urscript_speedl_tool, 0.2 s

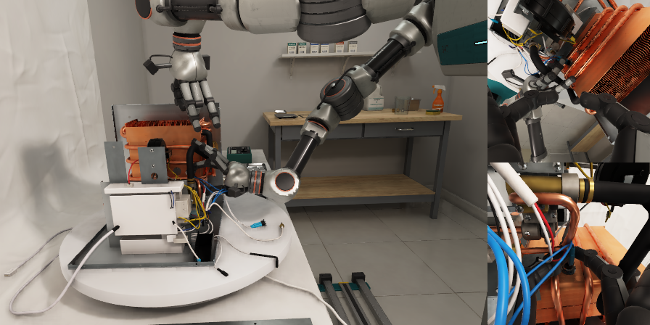R -137 242 796, -99 -12 7, 11 -99 -11, 0, tips 0 -7 143, 23 97 133, 0 10 148, -23 77 145. L -136 80 765, -11 96 27, -54 -29 79, 24, tips 0 22 129, 23 -102 129, 0 -20 131, -23 -103 129. Base. Camera 475, -1 26 97, 100 3 0

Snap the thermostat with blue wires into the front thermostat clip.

speedl(in_tool([0.008, 0.000, -0.005, -0.04, 0.00, -0.08]), a=5) # right
rq_move(255) # right
set_thumb([0.000, 0.000, 0.000]) # right
set_index([0.000, 0.000, 0.000]) # right
set_middle([0.000, 0.000, 0.000]) # right
set_ring([0.000, 0.000, 0.000]) # right
speedl(in_tool([0.000, 0.000, 0.000, 0.00, 0.00, 0.00]), a=5) # left
rq_move(206) # left
set_thumb([0.000, 0.000, 0.000]) # left
set_index([0.000, 0.000, 0.000]) # left
set_middle([0.000, 0.000, 0.000]) # left
set_ring([0.000, 0.000, 0.000]) # left
set_base([0.000, 0.000, 0.00])
